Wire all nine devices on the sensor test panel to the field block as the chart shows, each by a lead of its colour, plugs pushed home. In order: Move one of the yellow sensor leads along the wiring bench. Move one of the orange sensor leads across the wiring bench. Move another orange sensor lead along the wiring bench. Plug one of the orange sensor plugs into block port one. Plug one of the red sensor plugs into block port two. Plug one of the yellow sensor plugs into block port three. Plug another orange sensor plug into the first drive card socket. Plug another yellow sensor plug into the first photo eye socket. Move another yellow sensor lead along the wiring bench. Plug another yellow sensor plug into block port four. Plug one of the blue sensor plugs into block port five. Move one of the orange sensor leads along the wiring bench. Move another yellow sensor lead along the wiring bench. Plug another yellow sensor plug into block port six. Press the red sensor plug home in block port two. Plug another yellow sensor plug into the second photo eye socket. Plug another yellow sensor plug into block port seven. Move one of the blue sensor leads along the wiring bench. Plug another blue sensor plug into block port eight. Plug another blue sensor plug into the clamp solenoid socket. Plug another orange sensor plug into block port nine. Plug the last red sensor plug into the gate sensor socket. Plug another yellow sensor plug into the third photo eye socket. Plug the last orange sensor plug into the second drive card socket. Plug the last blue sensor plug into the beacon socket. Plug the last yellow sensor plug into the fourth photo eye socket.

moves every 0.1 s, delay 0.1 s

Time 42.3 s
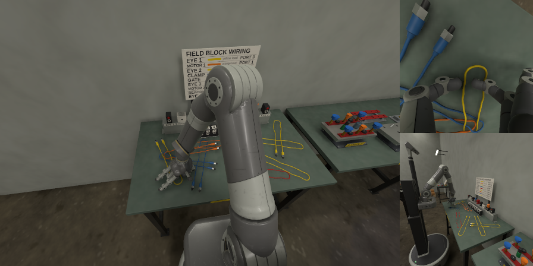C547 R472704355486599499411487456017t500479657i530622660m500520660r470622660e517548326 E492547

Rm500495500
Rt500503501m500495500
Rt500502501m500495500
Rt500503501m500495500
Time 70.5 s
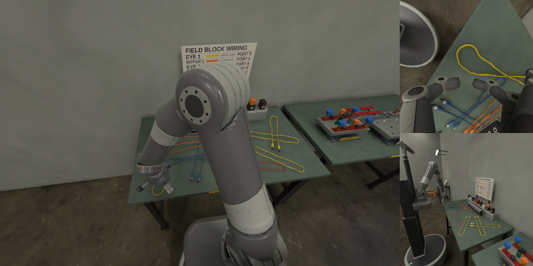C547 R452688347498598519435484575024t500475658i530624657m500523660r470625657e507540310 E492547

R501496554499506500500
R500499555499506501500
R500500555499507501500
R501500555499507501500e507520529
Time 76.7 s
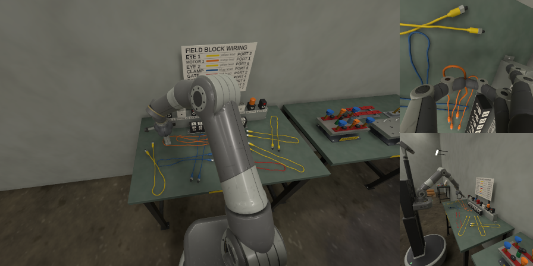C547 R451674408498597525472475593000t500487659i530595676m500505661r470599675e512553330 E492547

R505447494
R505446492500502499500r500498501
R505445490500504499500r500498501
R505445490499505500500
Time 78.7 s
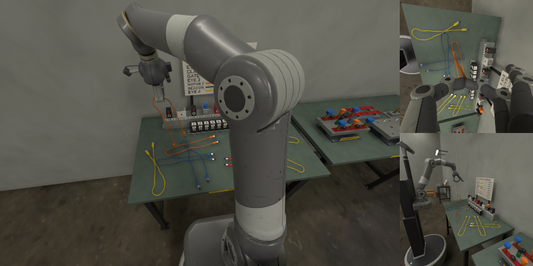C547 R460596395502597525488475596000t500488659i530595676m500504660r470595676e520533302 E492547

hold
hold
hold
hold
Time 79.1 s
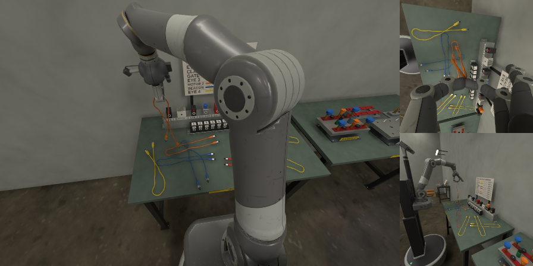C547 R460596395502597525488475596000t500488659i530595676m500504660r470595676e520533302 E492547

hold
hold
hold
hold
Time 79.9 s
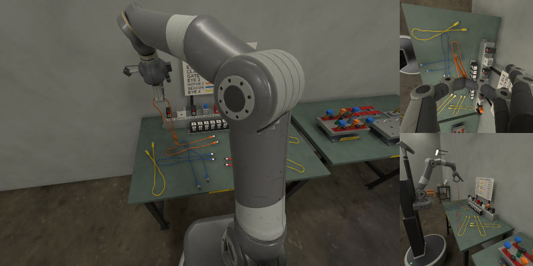C547 R460596395502597525488475596000t500488659i530595676m500504660r470595676e520533302 E492547

hold
hold
hold
hold
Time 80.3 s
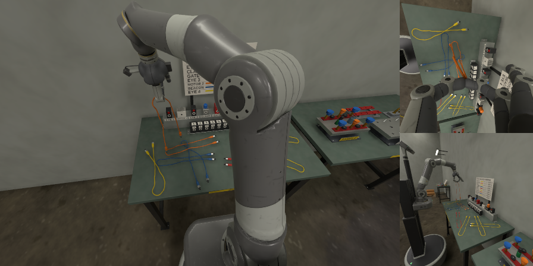C547 R460596395502597525488475596000t500488659i530595676m500504660r470595676e520533302 E492547

hold
hold
hold
hold
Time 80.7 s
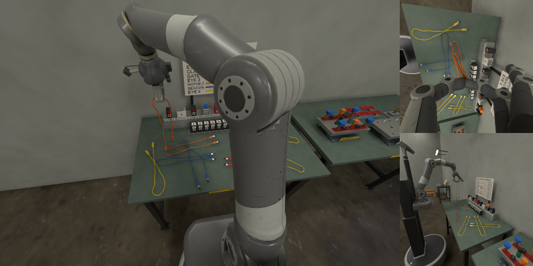C547 R460596395502597525488475596000t500488659i530595676m500504660r470595676e520533302 E492547

hold
hold
hold
hold
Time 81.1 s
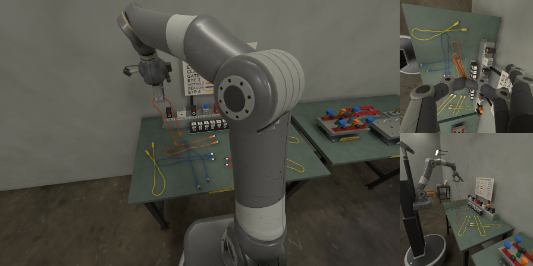C547 R460596395502597525488475596000t500488659i530595676m500504660r470595676e520533302 E492547

hold
hold
hold
hold
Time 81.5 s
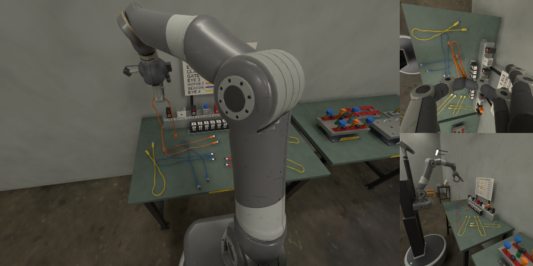C547 R460596395502597525488475596000t500488659i530595676m500504660r470595676e520533302 E492547

hold
hold
hold
hold
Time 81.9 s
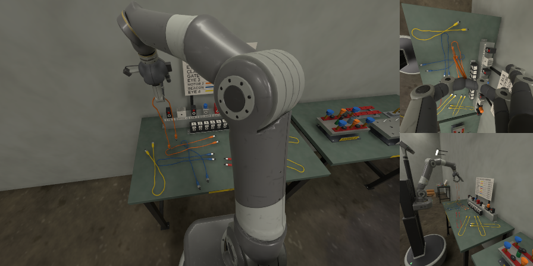C547 R460596395502597525488475596000t500488659i530595676m500504660r470595676e520533302 E492547

hold
hold
hold
hold
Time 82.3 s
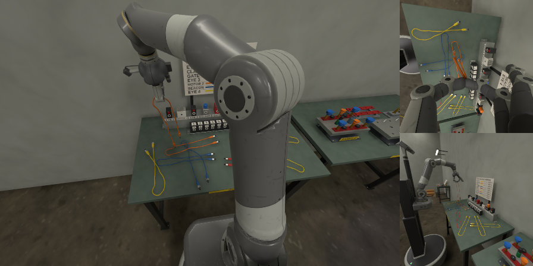C547 R460596395502597525488475596000t500488659i530595676m500504660r470595676e520533302 E492547

hold
hold
hold
hold
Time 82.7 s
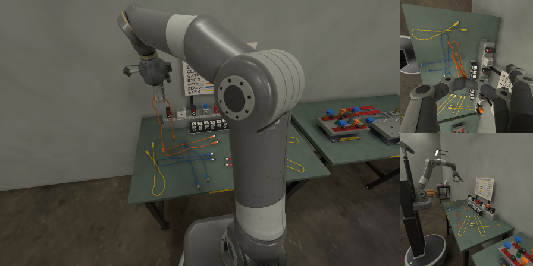C547 R460596395502597525488475596000t500488659i530595676m500504660r470595676e520533302 E492547

hold
hold
hold
hold
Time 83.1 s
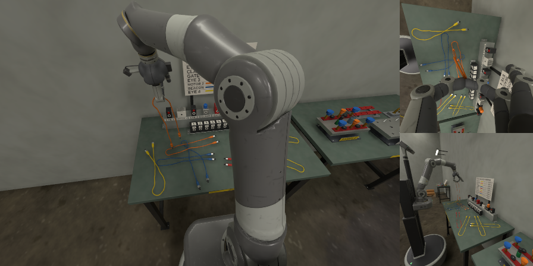C547 R460596395502597525488475596000t500488659i530595676m500504660r470595676e520533302 E492547

hold
R504499500
R509499500500501500500
R514500500500503501500
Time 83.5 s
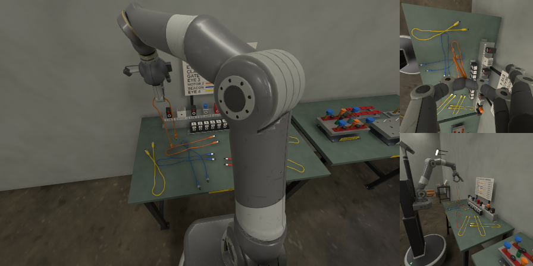C547 R460596395503597525488475596000t500488659i530595676m500504660r470595676e521533301 E492547

R518500500500504501500
R523499500500504500500
R527499500499505499500
R532499501499506500500
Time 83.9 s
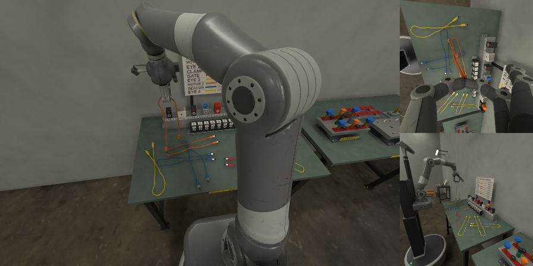C547 R470596395504597525494475597000t500488659i530595676m500504660r470595676e524531297 E492547

R537499501500507500500
R543499501500508500500
R547499501500509500500
R552499501500510500500
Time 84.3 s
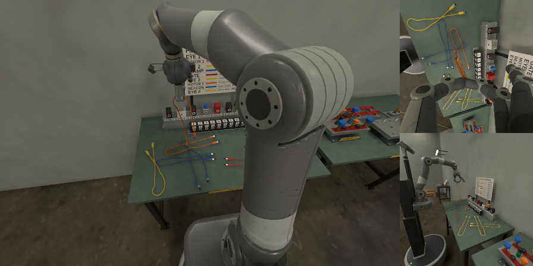C547 R484596396506597524503476597000t500488659i530595676m500504660r470595676e527529292 E492547

R556499501500510499500
R560499501500511499500
R564499502500512500500
R566499501499512500500
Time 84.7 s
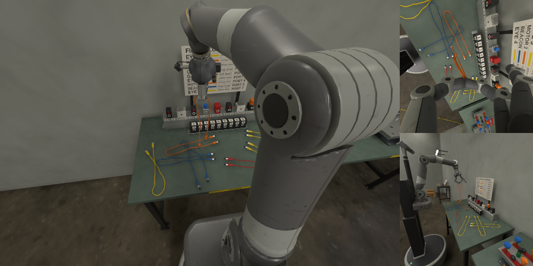C547 R513595396510597523521475595000t500488659i530595676m500504660r470595676e532527284 E492547

R567499501500513499500
R566500502500513499500
R565500502500512499500
R565500503501512499500
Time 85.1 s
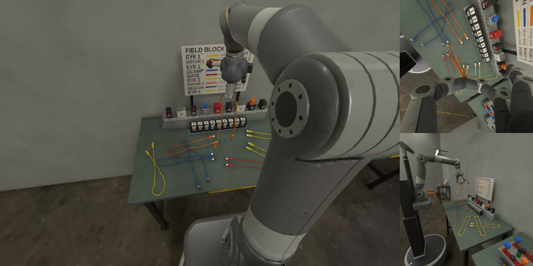C547 R539595396514597521537475590000t500488659i530595676m500504660r470595676e534527283 E492547

R566500502501512499500
R566499502501512499500
R565500503501512498500
R565501503501512498500
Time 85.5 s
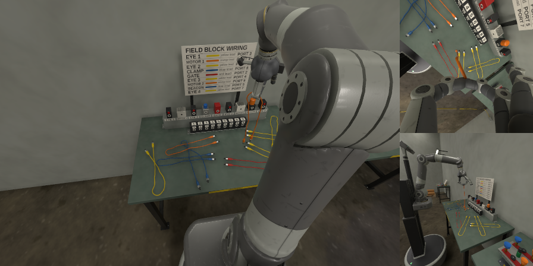C547 R572595397518597519554474580000t500488659i530595676m500504660r470595676e540528289 E492547

R565501503502512498500
R566500503502512498500
R566501503502512498500
R566502504502511498500e523510520
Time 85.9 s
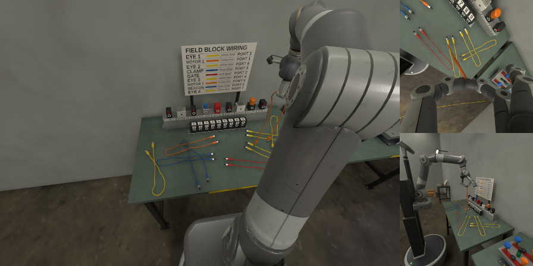C547 R602595398524596516568472568000t500488659i530595676m500504660r470595676e547532298 E492547

R565501504502511497500
R562501503502511497500
R557501503502510497500
R552501503502509497500
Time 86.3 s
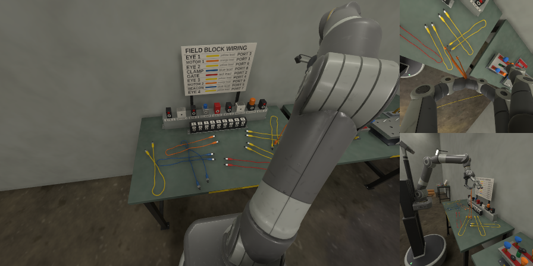C547 R627596399528595514577469556000t500488658i530595676m500504660r470595676e556537306 E492547

R547501503502508497500
R543501503502508497500
R538500503501507498500
R533500502501506498500
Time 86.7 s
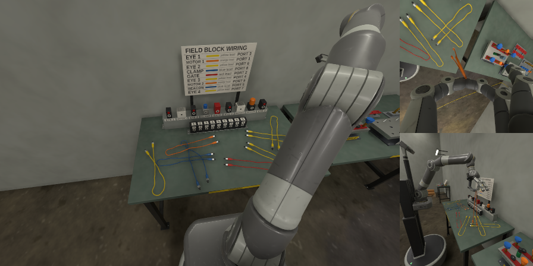C547 R649597400533594512582465545000t500488658i530595676m500504660r470595676e566545315 E492547

R526502501501504498500
R511505498501502499500
R495510496
R483519492500500500500
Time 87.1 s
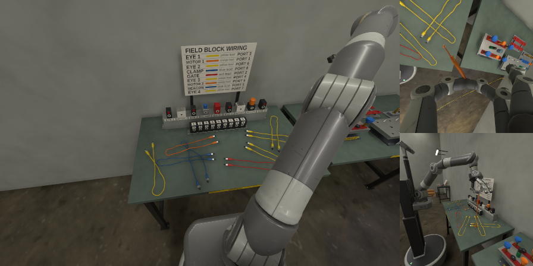C547 R660599400535593510585464539000t500488658i530595676m500504660r470595676e571550318 E492547

R476528488
R472533485499501501500
R470536484
R469538484499500502500
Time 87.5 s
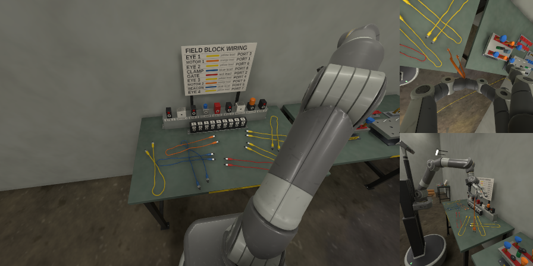C547 R649612395534593510585465538000t500488658i530595676m500504660r470595676e562541311 E492547

R469538484
R470538484499501502500
R469538484
R469538484499500502500
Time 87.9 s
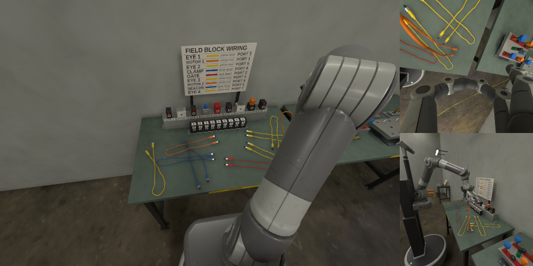C547 R635630388532594508586467538000t500488658i530595676m500504660r470595676e556536305 E492547

R470538483499500502500t500509495i500504498m500490493r500505498e494495491
R470538483i500507496r500508496
R470538483499501502500i500508496m500489492r500508496
R469537485t500513492i500505497m500483487r500504498
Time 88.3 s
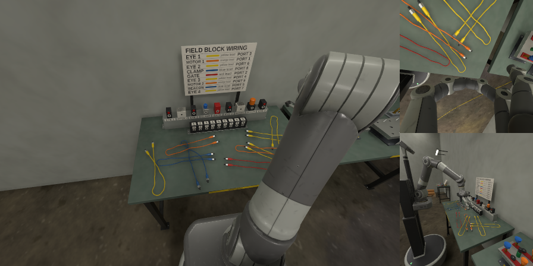C547 R623645381531595508587468538000t500488658i530598675m500505660r470599675e553534303 E492547

R469538485499500502500t500514491i500500499m500481486r500499500
R470538483i500497502m500480486r500497502
R470538483500501502500t500514491i500496502m500480486r500495502
R469538484500501502500i500496503r500496502
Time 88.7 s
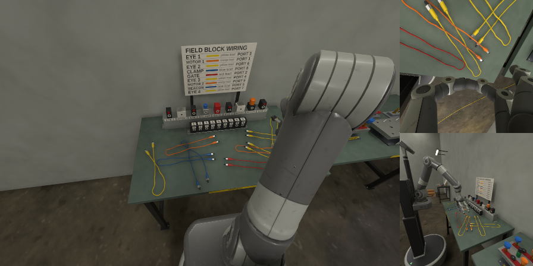C547 R608664373529596506588471538000t500489658i530601673m500505659r470601674e549534304 E492547

R470538484499500502500i500496502
R470538484499500502500r500498501
R469538484
R470536484500500502500
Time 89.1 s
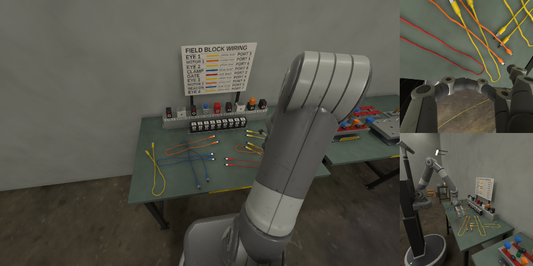C547 R594681366526596505589474537000t500489658i530596676m500506659r470597675e546537311 E492547

R472534485499500502500
R477531488499501502500
R481527491
R485521493499500502500
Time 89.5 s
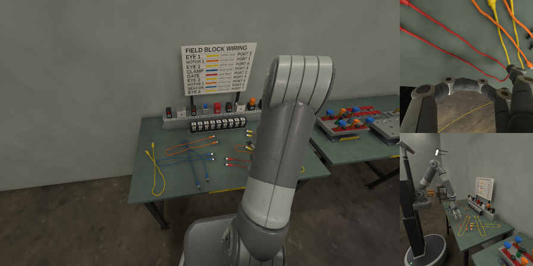C547 R584695361524597504590476537000t500489658i530596676m500506659r470596676e543541318 E492547

R489516495
R493511497500500502500
R495507498
R498503498
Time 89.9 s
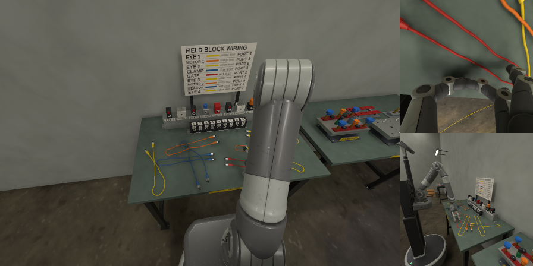C547 R578702358522598503590479537000t500489658i530596676m500506659r470596676e542544323 E492547

hold
R500500500
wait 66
Rt500513492m500481487r500501500
Rt500506495i500509495m500490492r500509496
Rt500494498i500519489m500506498r500517490
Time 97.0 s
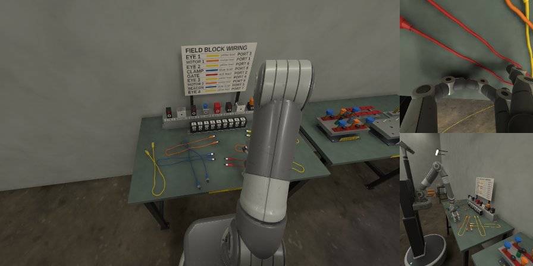C547 R578703358521598503590479537000t500489658i530596676m500506659r470597675e542545324 E492547

Rt500487501i500523485m500516500r500521486
Rt500487502i500519487m500516502r500519486
Rt500491501i500512490r500513490
Ri500506495m500505501r500507494
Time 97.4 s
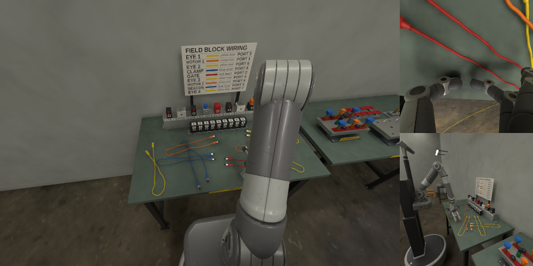C547 R578703358521598503590479537020t500477658i530623658m500521660r470622659e542545324 E492547

Rt500497500
Ri500504496
Rt500499501i500503497
R500499500i500503497
R499493500
R496486502500498500500i500504496
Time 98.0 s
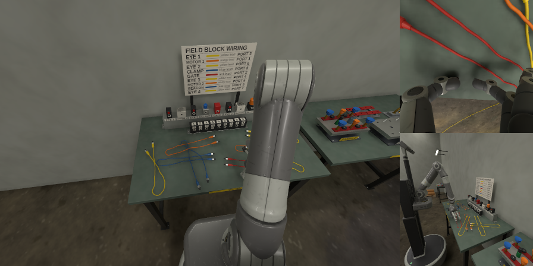C547 R578703358521598503590479537024t500475658i530622659m500523660r470624657e542544323 E492547

R486480506500494500500
R473477510499490501500e495486478
R459479516499484501500e492488481
R451483521499480501500e488492487
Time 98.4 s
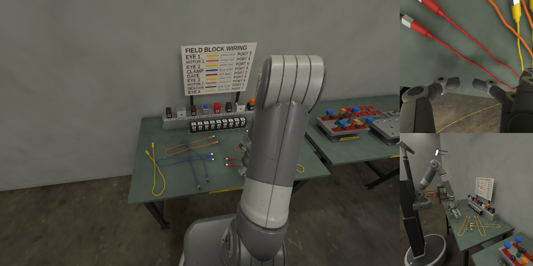C547 R569694362520598505586480548024t500475658i530622659m500523660r470624657e539538314 E492547

R446487522499479501500e488495492
R445489523499479501500
R445492523499479501500
R444496523499478501500
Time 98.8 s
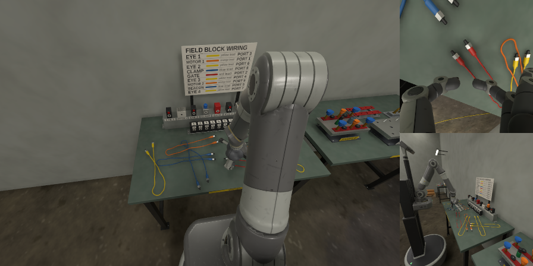C547 R545688372517598510565481573024t500475658i530622659m500523660r470624657e533537312 E492547

R443499523499478501500
R443500523499478501500
R444500523499478502500
R444500523499478502500
